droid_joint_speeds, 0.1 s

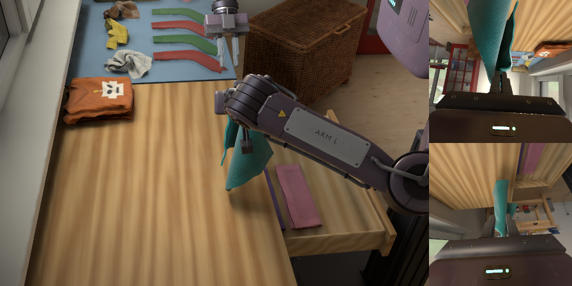R joints 79 73 -94 104 -55 29 36, 446 -215 1077, -1 67 -75, -100 0 1, 24. L joints 41 33 -46 94 -70 8 34, 455 -29 1088, -11 -83 -54, 99 -12 -2, 3. Torso joints 889. Base. Camera 645 842 1717, -12 -75 -65, -99 13 3

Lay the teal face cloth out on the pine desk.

[-0.34, -0.03, -0.16, -0.44, 0.40, 0.48, -0.38, 0.78, 0.39, 0.15, -0.29, 0.24, -0.07, -0.15, 0.48, 0.99, -0.009, 0.000, 0.000, 0.00]
